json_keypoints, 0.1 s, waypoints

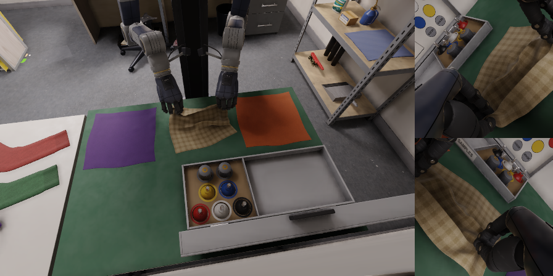R 390 -107 54, 1 -1 -100, 96 28 1, 0, tips 20 52 120, 23 56 127, 8 51 126, -12 47 122, -28 49 109. L 399 61 52, 2 -1 -100, -95 31 -2, 0, tips 15 -31 123, 20 -45 124, 3 -46 125, -12 -47 122, -27 -49 110. Base. Camera 904 -60 638, -53 7 -84, 14 99 -1
{"right": {"points": [388.5, -105.7, 173.9, 380.2, -109.4, 53.8, 399.4, -103.8, 54.0], "thumb": [19.5, 51.8, 119.6], "index": [23.0, 56.5, 127.0], "middle": [7.8, 51.0, 125.8], "ring": [-12.0, 46.9, 121.6], "little": [-28.0, 49.1, 109.4]}, "left": {"points": [397.3, 61.7, 171.6, 389.9, 64.2, 51.5, 408.9, 57.9, 51.8], "thumb": [15.5, -31.0, 123.4], "index": [19.6, -45.2, 123.7], "middle": [3.4, -45.6, 125.2], "ring": [-12.3, -46.5, 122.0], "little": [-27.2, -49.2, 109.5]}, "base": [0.0, 0.0, 0.000]}

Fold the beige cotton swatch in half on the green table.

{"right": {"points": [389.1, -105.0, 183.9, 380.4, -109.4, 63.9, 399.6, -103.8, 63.9], "thumb": [21.3, 79.5, 99.8], "index": [18.7, 27.1, 112.1], "middle": [5.5, 39.5, 118.6], "ring": [-12.0, 47.0, 121.6], "little": [-27.8, 50.0, 109.4]}, "left": {"points": [397.5, 61.6, 181.7, 389.9, 64.2, 61.5, 409.4, 57.7, 61.9], "thumb": [17.2, -48.7, 117.0], "index": [19.4, -34.9, 118.8], "middle": [4.9, -40.7, 122.3], "ring": [-12.3, -47.1, 122.0], "little": [-27.9, -50.2, 109.5]}, "base": [0.7, 0.0, 0.000]}
